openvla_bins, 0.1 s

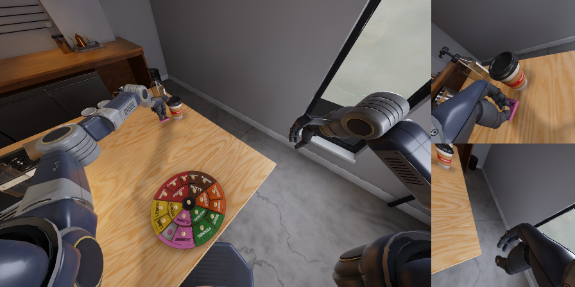R 281 -4 501, 0 65 76, 1 -76 65, 15, tips 15 32 124, 24 62 126, 6 61 125, -10 40 66, -21 39 59. L -298 -152 806, 0 65 76, -3 76 -65, 7, tips 16 -36 124, 23 -57 125, 6 -58 126, -10 -40 65, -21 -39 59. Base. Camera 1530, 0 -65 -76

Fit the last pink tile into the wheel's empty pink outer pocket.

128 128 128 128 128 128 39 128 128 128 128 128 128 128 128 128 128 128 128 128 128 128 129 126 126 128 128 128 9 128 128 128 128 128 128 128 128 128 128 128 128 128 128 128 128 128 128
